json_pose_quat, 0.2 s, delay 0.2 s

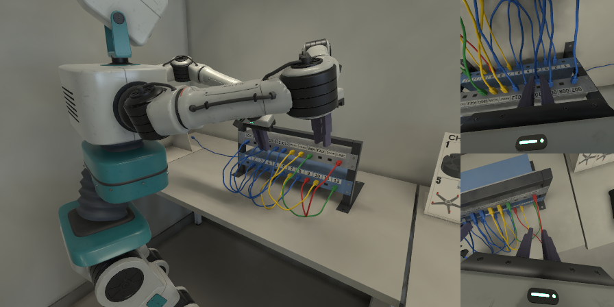R 534 -343 279, 25 -5 -97, -17 -99 0, 23. L 554 -80 180, 48 13 -87, -26 97 0, 13. Base. Camera -152 -754 530, 58 73 -36, 78 -62 0
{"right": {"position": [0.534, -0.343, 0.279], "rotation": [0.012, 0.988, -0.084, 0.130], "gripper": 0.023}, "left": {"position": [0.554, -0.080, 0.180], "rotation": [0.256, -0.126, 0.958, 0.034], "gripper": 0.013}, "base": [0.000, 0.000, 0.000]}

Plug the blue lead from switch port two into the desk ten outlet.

{"left": {"position": [0.558, -0.079, 0.180], "gripper": 0.000}}
